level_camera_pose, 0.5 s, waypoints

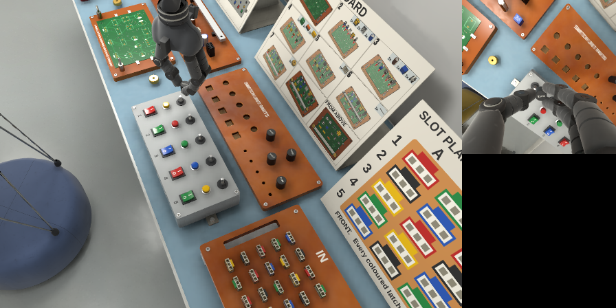R -107 661 649, 0 100 0, 88 0 -47, 10, tips 0 -16 176, 15 15 178, -15 16 178. Base. Camera 779, 1 83 56, 100 -1 0
R473665412500600500588500453010t500500500i500500500m500500500 B500500500

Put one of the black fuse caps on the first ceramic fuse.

R470669413499600501590501456000t500507497i500495498m500495498
